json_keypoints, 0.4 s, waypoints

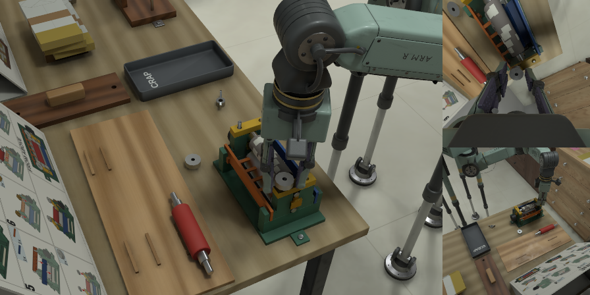R 745 56 904, 0 0 -100, -59 81 0, 35. Camera 1224 328 1514, -54 -44 -72, -65 76 2
{"arm": {"points": [745.4, 56.4, 1024.3, 761.6, 34.1, 904.4, 729.4, 78.1, 904.2]}}

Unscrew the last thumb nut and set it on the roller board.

{"arm": {"points": [745.7, 56.7, 1023.8, 738.8, 29.9, 903.9, 752.2, 82.8, 903.7]}}
